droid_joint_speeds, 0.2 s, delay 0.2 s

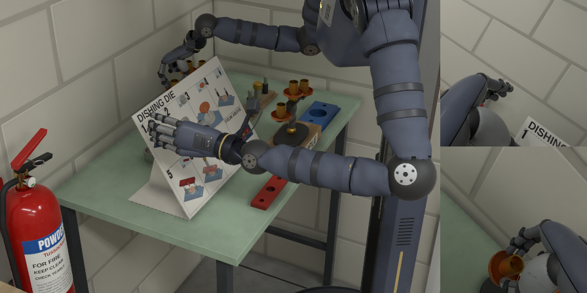R joints -2 25 9 101 15 -66 18, 490 -416 137, 0 0 -100, 94 -35 0, 32, tips 13 23 124, 24 71 125, 6 70 125, -10 40 62, -22 40 57. L joints -9 41 -23 113 19 7 82, 476 133 303, 36 -91 -18, -90 -29 -32, 96, tips 15 12 123, 21 -106 124, 4 -106 125, -13 -107 122, -28 -104 102. Torso joints 944. Base. Camera 451 1397 989, -5 -86 -51, -100 6 -2

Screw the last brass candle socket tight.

[0.00, 0.00, 0.00, 0.00, 0.00, 0.00, 0.00, 0.66, 0.000, 0.000, 0.000, 0.000, 0.000, 0.000, 0.000, 0.000, 0.000, 0.000, -0.001, 0.005, -0.001, 0.000, 0.005, 0.00, 0.00, 0.00, 0.00, 0.00, 0.00, 0.00, 0.00, 0.000, 0.000, 0.000, 0.000, 0.000, 0.000, 0.000, 0.000, 0.000, 0.000, 0.000, 0.000, 0.000, 0.000, 0.000, 0.000, 0.000, 0.000, 0.00]
